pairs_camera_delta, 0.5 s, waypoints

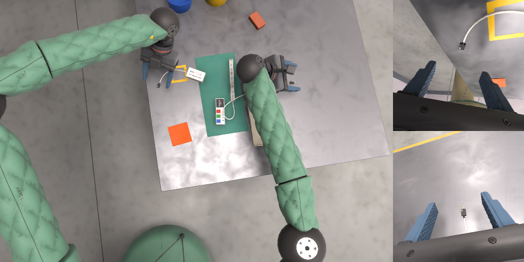R 329 -180 1012, 81 1 59, 9 99 -14, 71. L -133 -170 1008, -20 65 74, 94 34 -4, 71. Camera 1036, 0 -14 -99

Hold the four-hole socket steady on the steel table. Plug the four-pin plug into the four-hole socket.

R: position x=+0 y=+2 z=+18 grip=-42 | L: position x=+0 y=+1 z=+18 grip=-37
